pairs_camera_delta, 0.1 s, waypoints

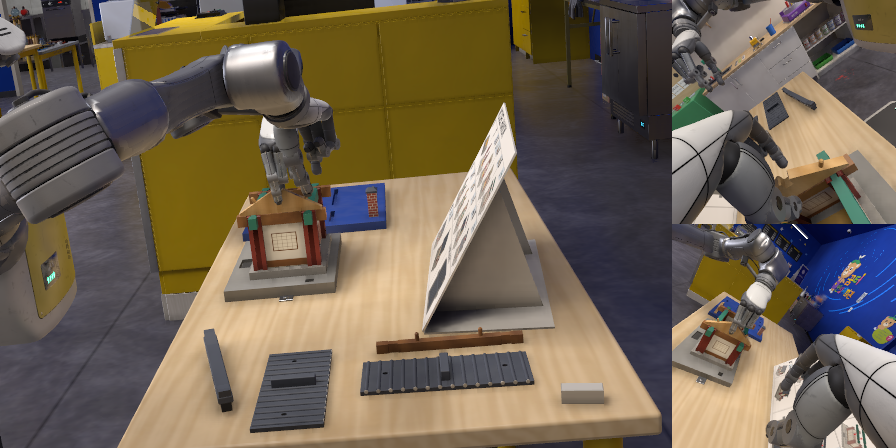R -36 -68 1339, 19 84 51, 26 -55 79, 24, tips 14 23 134, 17 79 135, 7 47 80, -11 43 71. L -99 -54 1638, 10 97 24, 1 -24 97, 23, tips 14 -23 134, 16 -77 135, 7 -47 76, -11 -44 69. Base. Camera 536, -11 -96 -27

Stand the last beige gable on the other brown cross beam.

R: position x=+0 y=+0 z=+0 rotation rx=-0.4 ry=-0.1 rz=+0.0 grip=+1 thumb thumb_x=+0 thumb_y=+0 thumb_z=+0 index index_x=+0 index_y=+0 index_z=+0 middle middle_x=-1 middle_y=+0 middle_z=-2 ring ring_x=+0 ring_y=+0 ring_z=+0 | L: position x=-5 y=-44 z=+12 rotation rx=+0.4 ry=-0.6 rz=+0.1 grip=+1 thumb thumb_x=+0 thumb_y=+1 thumb_z=+0 index index_x=+0 index_y=+0 index_z=+0 middle middle_x=+0 middle_y=+0 middle_z=+3 ring ring_x=+0 ring_y=+0 ring_z=+0 | base forward=+1 left=-1 turn_left=+0.0
